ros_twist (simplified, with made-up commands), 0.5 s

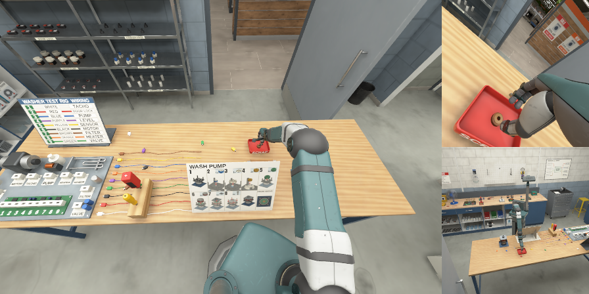R 646 362 70, 0 0 -100, 86 51 1, 35, tips 15 22 125, 24 72 125, 7 72 126. Base. Head 35 56. Camera -2 214 915, 46 32 -83, 57 -82 0

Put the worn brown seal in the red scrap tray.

twist: {linear: {x: 0.000, y: 0.000, z: 0.141}, angular: {x: 0.00, y: 0.00, z: 0.00}}
gripper: {position: 0.035}
thumb: {thumb_x: 0.000, thumb_y: 0.000, thumb_z: 0.000}
index: {index_x: 0.000, index_y: 0.000, index_z: 0.000}
middle: {middle_x: 0.000, middle_y: 0.000, middle_z: 0.000}
cmd_vel: {linear: {x: 0.000, y: 0.000}, angular: {z: 0.000}}
head: {pan: 0.00, tilt: 0.00}
